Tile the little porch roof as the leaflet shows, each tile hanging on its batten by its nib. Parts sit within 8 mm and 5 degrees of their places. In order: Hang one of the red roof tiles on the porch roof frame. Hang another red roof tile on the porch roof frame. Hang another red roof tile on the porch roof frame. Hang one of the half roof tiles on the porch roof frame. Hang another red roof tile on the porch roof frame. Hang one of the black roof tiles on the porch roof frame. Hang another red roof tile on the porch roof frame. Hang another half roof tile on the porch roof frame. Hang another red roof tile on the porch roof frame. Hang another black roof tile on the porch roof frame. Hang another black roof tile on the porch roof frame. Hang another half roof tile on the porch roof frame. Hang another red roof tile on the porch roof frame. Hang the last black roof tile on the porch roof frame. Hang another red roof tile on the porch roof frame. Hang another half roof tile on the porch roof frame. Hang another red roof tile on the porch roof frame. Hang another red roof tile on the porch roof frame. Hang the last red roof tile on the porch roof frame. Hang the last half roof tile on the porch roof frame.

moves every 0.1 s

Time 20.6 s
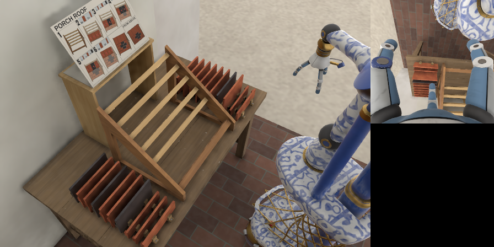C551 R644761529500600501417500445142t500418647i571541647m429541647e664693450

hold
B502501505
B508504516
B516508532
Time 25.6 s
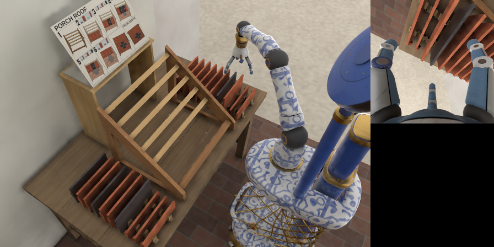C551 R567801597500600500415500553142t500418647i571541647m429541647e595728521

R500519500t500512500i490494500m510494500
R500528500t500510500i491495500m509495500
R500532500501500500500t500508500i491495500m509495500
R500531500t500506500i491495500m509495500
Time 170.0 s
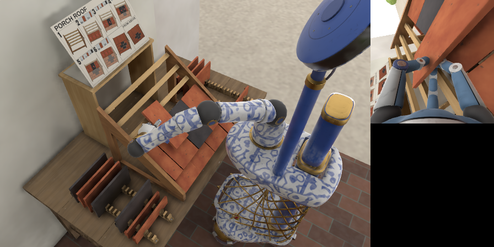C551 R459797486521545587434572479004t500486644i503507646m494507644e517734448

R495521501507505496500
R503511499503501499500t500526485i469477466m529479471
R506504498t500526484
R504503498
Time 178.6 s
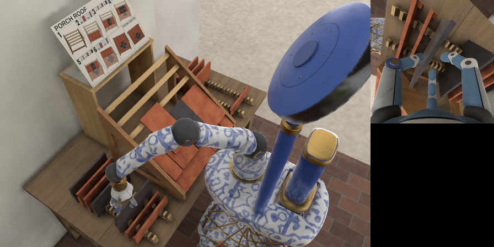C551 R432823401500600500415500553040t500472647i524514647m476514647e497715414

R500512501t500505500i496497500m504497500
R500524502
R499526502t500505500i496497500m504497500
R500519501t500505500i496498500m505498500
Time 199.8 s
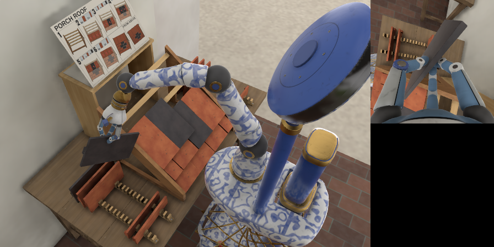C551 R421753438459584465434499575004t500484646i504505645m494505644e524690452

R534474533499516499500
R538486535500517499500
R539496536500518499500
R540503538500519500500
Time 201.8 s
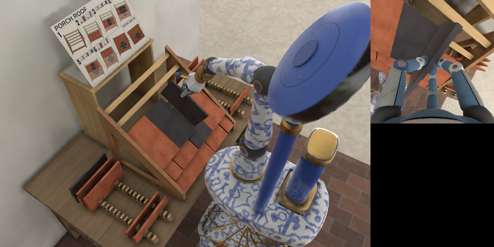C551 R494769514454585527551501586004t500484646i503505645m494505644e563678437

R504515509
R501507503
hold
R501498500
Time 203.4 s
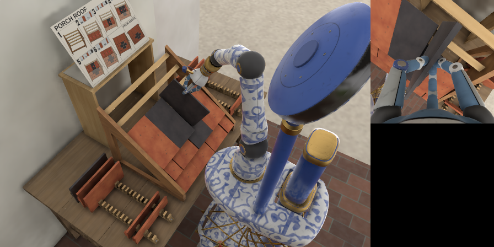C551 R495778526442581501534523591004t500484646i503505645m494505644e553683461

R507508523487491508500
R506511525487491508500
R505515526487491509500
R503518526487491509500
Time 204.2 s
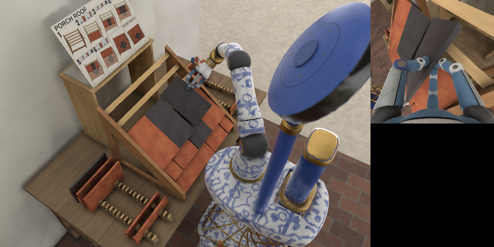C551 R497790546431558456500560580004t500486644i504506646m494507644e551715503

R492529518488491509500t500527483
R493528513488492508500
R498521505
R504512498498499502500
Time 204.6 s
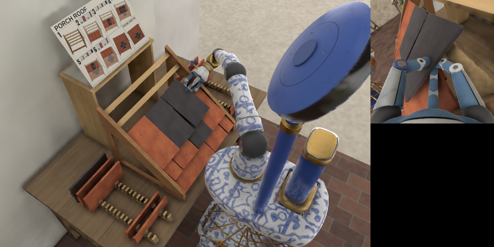C551 R495801551432543440484571569005t500487643i504508646m494508645e551741516

R506504496
R504503497
R501502499
hold
hold
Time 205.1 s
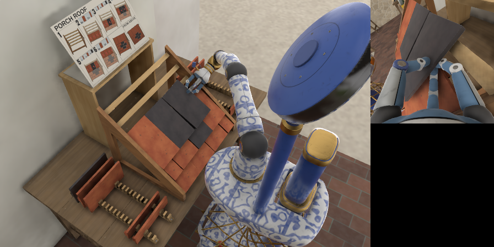C551 R497803550432542440483571568005t500487643i503508646m494508645e552741516

R501500500499502498500t500522487i472479471m527481474
R501500500498503497500t500507496i490490488m510490490
R501500500498502498500t500489502i513504499m488503500
Rt500483503i521508500m480508501
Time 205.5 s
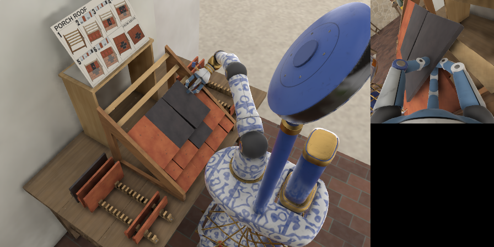C551 R497803550432542440487573567009t500485643i506509645m493509644e552741516

Rt500482504i521508502m477509503
R501499500t500490502i516505502m478509503
R504501501501501500500t500498501i508502501m483508502
R509502502t500501500i506502501m486507501
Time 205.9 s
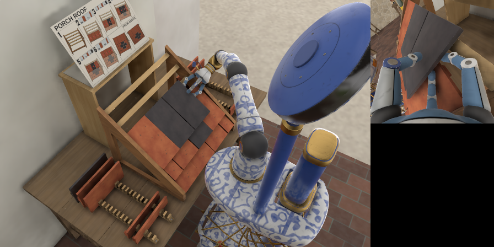C551 R498802550432542441487573567042t500468647i524514646m475513646e552739515

R516505502503502499500
R521508501504503497500i502501500m493507501
R522508500506504496500i499500500
R519506500507505495500m498505502
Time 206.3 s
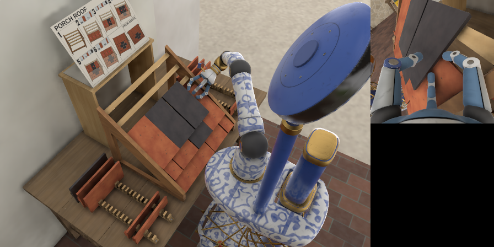C551 R506805551430548446493569572052t500469647i529516647m466517646e556735514

R508501500506504496500i498499500m501504502
R495496501505503497500m503502502
R488496500m505500501
R487497497m505500500
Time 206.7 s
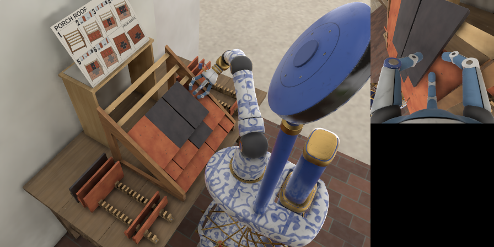C551 R506805551430554453499565576050t500469647i527515647m467518648e555728512

R491499495m505501500
R495499496m504501499
R498500498m504502500
Rm503501499
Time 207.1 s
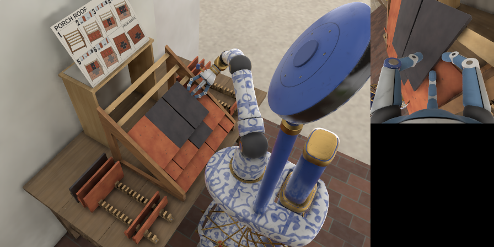C551 R504804550430554454499564576046t500469647i526516647m473517647e554727511

hold
hold
R506491500t500503499i497498499m503497499
R514480500500499500500t500510497i489493496m510492496
R521470498503497499500t500517494i480488491m519487491
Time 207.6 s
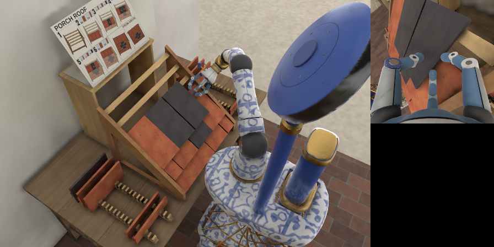C551 R506801550430555453499564577037t500473646i523513646m478514645e555724510

R523467495505494498500t500518493i478487489m521487489
R519479492508490497500t500493503i508504504m491504504
R513495490510487496500
R509504490511485496500
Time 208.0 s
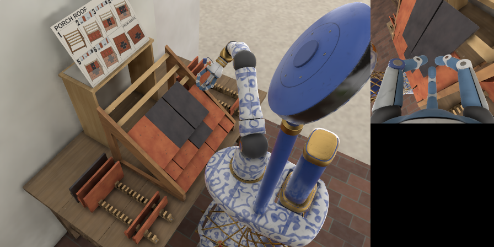C551 R514792547439562452491555583027t500477646i518510645m482510645e556716505

R509507490512485496500i507504502
R509507490512486496500
R508507490512486495500
R508507490511486495500
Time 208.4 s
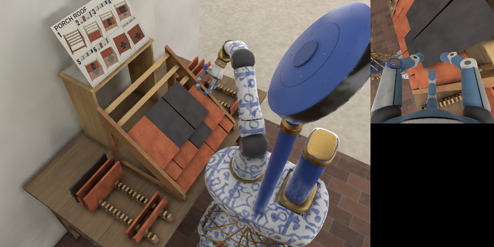C551 R518795543451573452478543588039t500472647i524514647m476513647e554711501

R509507489511486495500
R509507490511487496500
R508506491510488496500
R506505493508491497500
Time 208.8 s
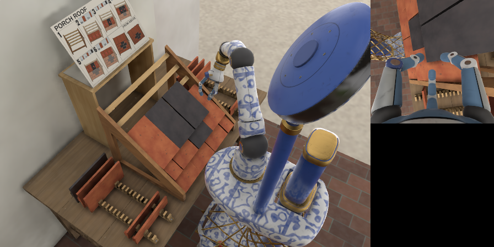C551 R522799539464583457463530588040t500472647i524514647m476514647e552705496

R504504494506493498500
hold
R500500499501499499500
hold
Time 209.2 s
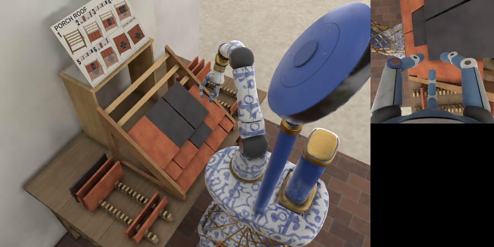C551 R524800537470587460456525586040t500472647i524514647m476514647e551703494

R500500500
hold
hold
B500498500
B500492500
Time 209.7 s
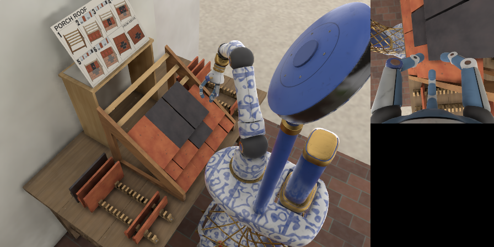C551 R524800537470587460457525587040t500472647i524514647m476514647e551703494

B500483500
B500474500
B500466500
B500460500
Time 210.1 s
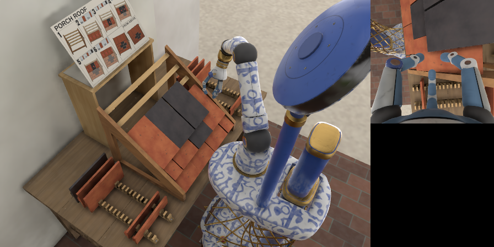C551 R529800546470587460457525587040t500472647i524514647m476514647e556703503

B500455500
B501451500
B501448500
B500448500
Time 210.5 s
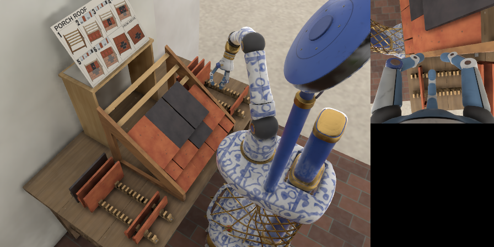C551 R539800563470587460457525587040t500472647i524514647m476514647e567703520

B500450500
B500453500
B500457500
B500463500
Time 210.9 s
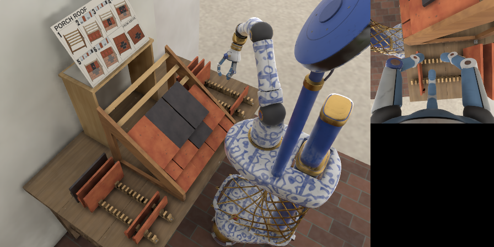C551 R550800581470587460457525587040t500472647i524514647m476514647e577703537

B500470500
B500479500
B500487500
hold
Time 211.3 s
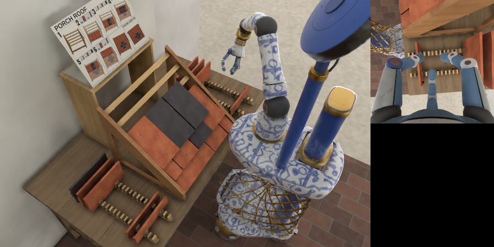C551 R555800589470587460457525587040t500472647i524514647m476514647e582703546

hold
hold
hold
hold
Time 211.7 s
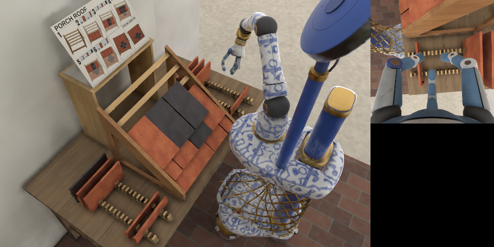C551 R555800589470587460457525587040t500472647i524514647m476514647e582703546

R500501500
R500506500e500506500
R500514500e500515500
R500522500e500521500
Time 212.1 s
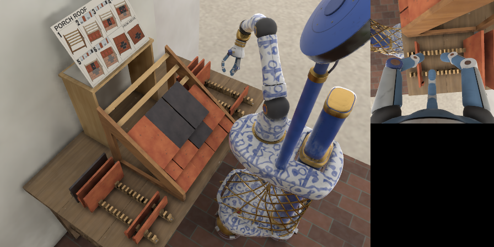C551 R555804589470587460457525587040t500472647i524514647m476514647e582706546

R500526500e500524502
R500525500e500523501
R500523500e500522500
R500520499e500521499
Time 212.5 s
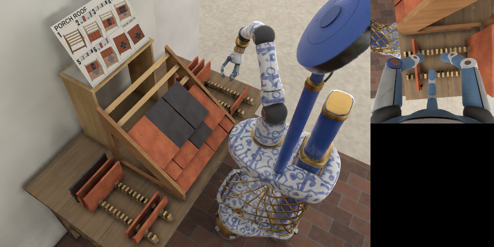C551 R555813589470587460457525587040t500472647i524514647m476514647e582716547

R500522500e500522500
R500520500e500521500
R500515500e500518498
Re500511497
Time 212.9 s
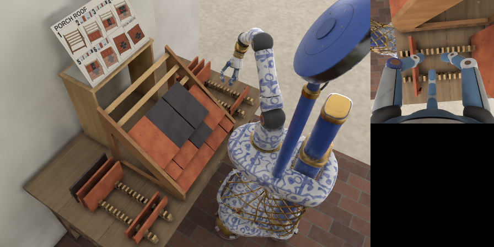C551 R555822589470587460457525587040t500472647i524514647m476514647e582725546

hold
hold
hold
hold
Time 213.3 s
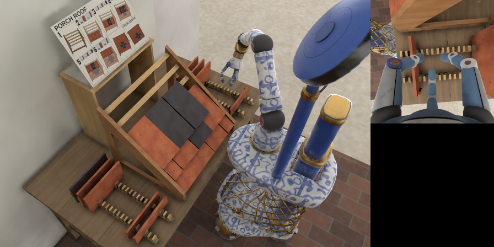C551 R555822589470587460457525587040t500472647i524514647m476514647e582726546

R502502498502497499500
R504504495505494498500
R506505492508491497500
R508507490510488497500
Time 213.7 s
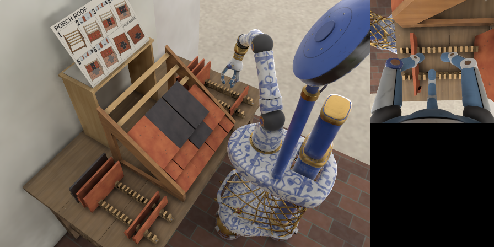C551 R557824587475590464451521584040t500472647i524514647m476514647e582723543

R508507490511487496500
R508507490511487496500
R508507489511487496500
R508508489511487496500
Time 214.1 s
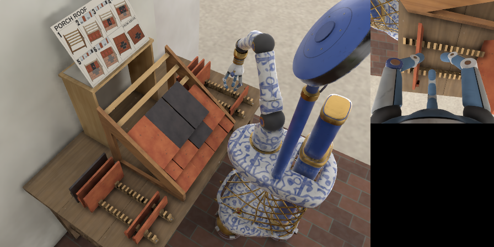C551 R561827583486596475436510576040t500472647i524514647m476514647e581718536

R508507489511487496500
R509507490511487496500
R509508490511487496500
R508510490511488496500
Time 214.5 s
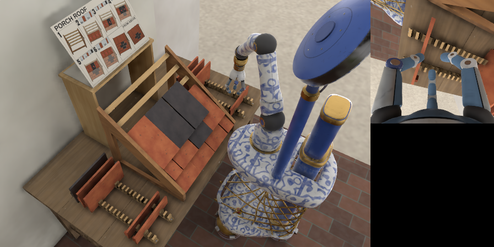C551 R564831580493599487424503565040t500472647i524514647m476514647e581713529

R507515490509490496500
R506520493507492497500
R504520496504495498500
R502516498502497499500
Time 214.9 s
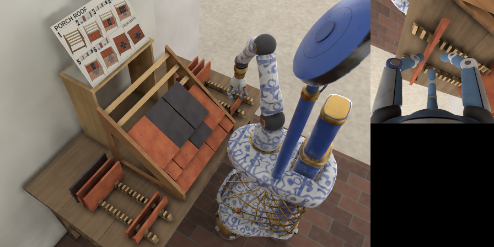C551 R567839577499600499416499554040t500472647i524514647m476514647e580713528

R500509499
hold
hold
hold
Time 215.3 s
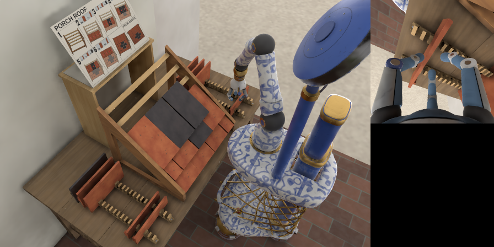C551 R567841576499600500415499553040t500472647i524514647m476514647e579713529

R508512510t500506500i495497500m505498500
R516524519
R515526519t500506500i495497500m505498500
R509519512501500500500t500506500i495497500m504497500
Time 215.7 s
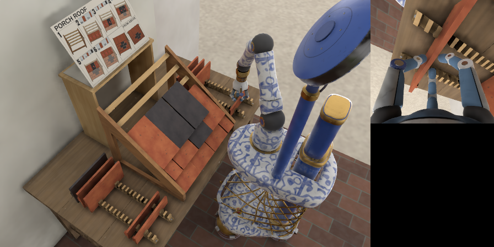C551 R572848582499600500415500553029t500478647i520511647m480512647e580719537

R503510505t500506500i495497500m504497500
R501504502t500506500i495497500m504497500
Rt500501500i495497500m505497500
Ri495497500m505498500
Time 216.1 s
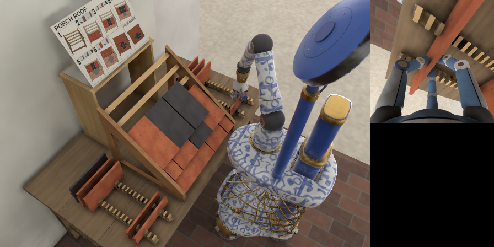C551 R573851584499600501415499553018t500483647i514508647m485508647e580721540

Ri494497499m505497499
Rt500500499i494497499m505497499
Ri494496499m505497500
Rm502499500
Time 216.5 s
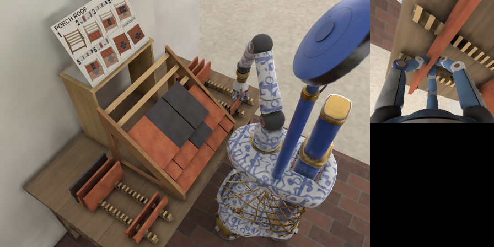C551 R573851584499600501415499553011t500481647i509506647m490506647e580721540

Ri495496500m499500500
Rt500507497i493495496m507495496
Rt500519491i479487484m522487485
Rt500529483i469481469m532481472
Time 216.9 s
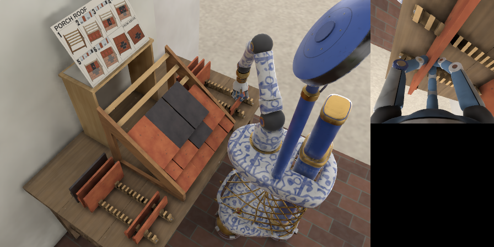C551 R573851584499600501415499553005t500483647i505504646m494504645e580721540

Rt500531480i468480466m533481468
Rt500531480i467480466m532481468
hold
hold
R500492500
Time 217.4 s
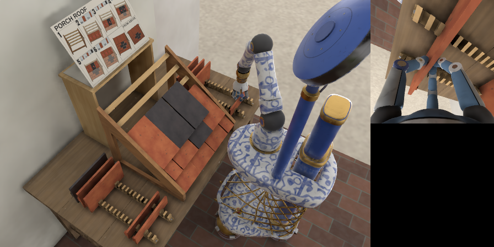C551 R573851584499600501415499553004t500484646i504504646m494504645e580721540

R500483499
R499473497501499499500
R498464495502497498500
R495456490503494496500
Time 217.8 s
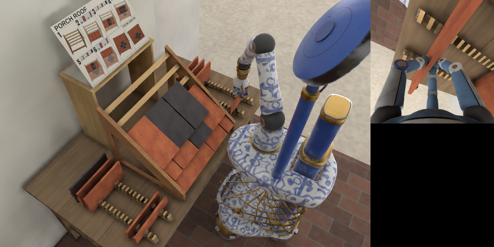C551 R572841583501600502414499551004t500484646i504504646m494504645e581715532

R493451484505491494500
R489453479507489493500
R487457477508487491500
R485465478508486491500
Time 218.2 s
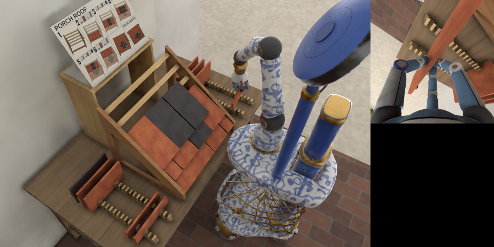C551 R569822575509599513407504538004t500484646i504504646m495504645e582705511

R484473478508486491500
R483479479508486491500
R481482480508486490500
R480484481509486491500
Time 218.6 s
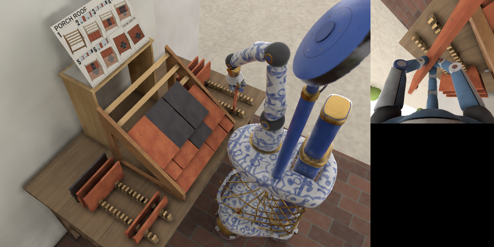C551 R562812566518594528403513519004t500484646i504504646m495505645e586701498

R479485482509486491500
R479485483508487491500
R477485484508487491500
R476486485508486491500
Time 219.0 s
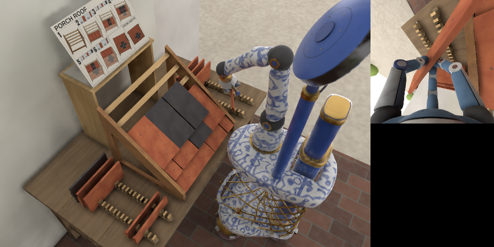C551 R553806559522587544403524502004t500484646i504505646m495505645e588701493

R474485486508486491500
R473485487508486491500
R473485488509486491500
R471485489509486492500
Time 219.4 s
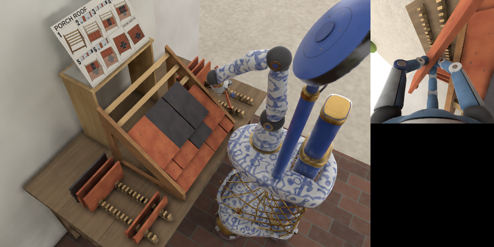C551 R542800554523578559408537486004t500484646i504505646m495505645e586701491

R470485489509486492500
R469485491508486491500
R469486492508486491500
R467487493509486491500
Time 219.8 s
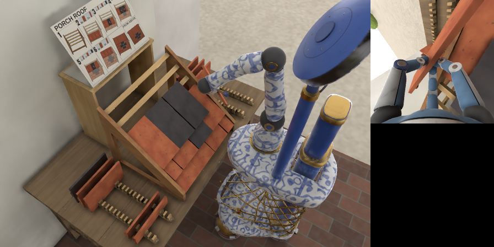C551 R529793550518567572418550474004t500484646i504505646m495505645e580702492

R467490494509487491500
R469499497508488493500
R473509499506490495500
R482514500504494497500
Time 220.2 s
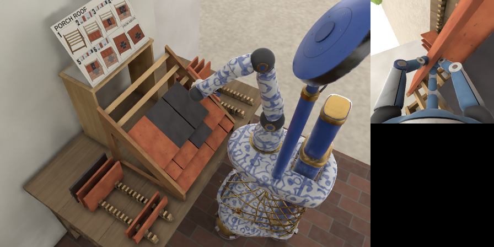C551 R515792549511557581429562467004t500484646i504505646m495505645e570704493

R490513501
R497508501
hold
hold
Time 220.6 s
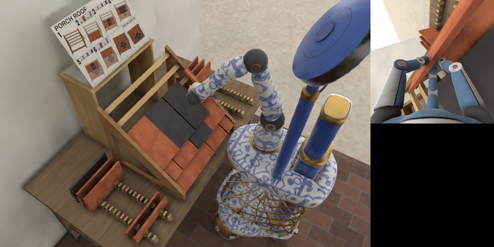C551 R513796549510555583430563466004t500484646i504505646m495505645e565706495

hold
R496507502502498499500
R492515504503497499500
R492516505
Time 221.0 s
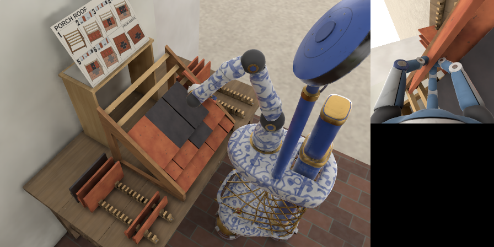C551 R511800550509554584432565466004t500484646i504505646m495505645e562708496

R494512504501499500500
R495509502502500500500
R494508501502501499500
R495508501502501499500t500529481
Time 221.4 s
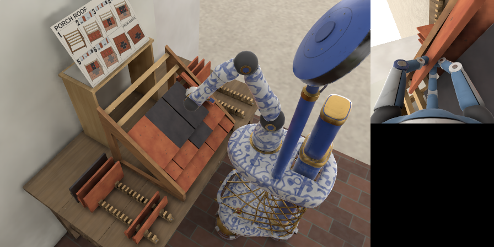C551 R509804551509552585432566467004t500484646i504505646m495505645e556711497

R497509502502501499500
R501508501
R503506500
R504504500
